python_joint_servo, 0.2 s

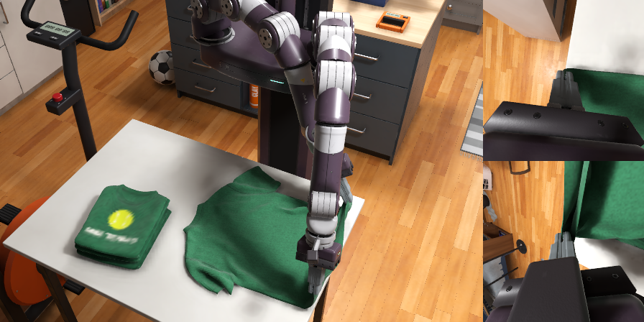R joints -65 66 20 64 -65 -9 114, 283 361 881, 10 55 -83, 34 -80 -50, 2. L joints 20 72 3 74 -2 8 160, 599 391 883, 37 14 -92, 0 -99 -15, 3. Torso joints 822. Base. Camera 1300 578 1984, -63 -35 -69, -47 88 -1
right.servo_j([-1.130, 1.154, 0.354, 1.122, -1.130, -0.165, 1.984])
right.gripper.move(0.002)
left.servo_j([0.355, 1.257, 0.051, 1.287, -0.035, 0.134, 2.790])
left.gripper.move(0.003)
torso.move(0.822)
base.move(0.000, 0.000, 0.000)

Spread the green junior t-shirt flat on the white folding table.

right.servo_j([-1.130, 1.137, 0.353, 1.135, -1.148, -0.163, 2.003])
right.gripper.move(0.000)
left.servo_j([0.355, 1.240, 0.054, 1.297, -0.038, 0.137, 2.794])
left.gripper.move(0.001)
torso.move(0.798)
